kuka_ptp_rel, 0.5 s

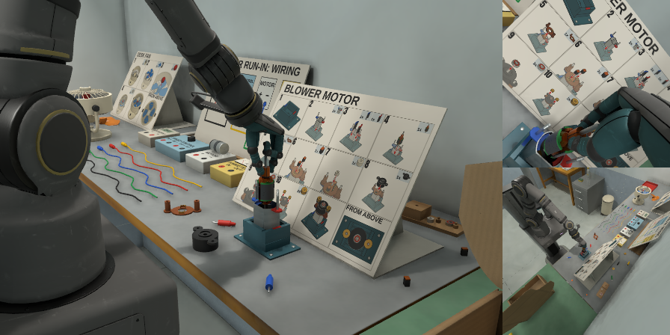R joints -30 12 -10 127 -62 12 79, 468 127 149, 2 1 -100, 100 0 2, 2, tips 14 29 104, 14 51 105, 5 37 53. Torso joints 571. Base. Camera -30 -522 411, 56 77 -30, 81 -58 -1

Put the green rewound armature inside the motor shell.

PTP_REL {A1 -0.20, A2 0.14, A3 -0.23, A4 0.06, A5 -0.73, A6 -0.14, A7 0.78}
GRIP(0.0)
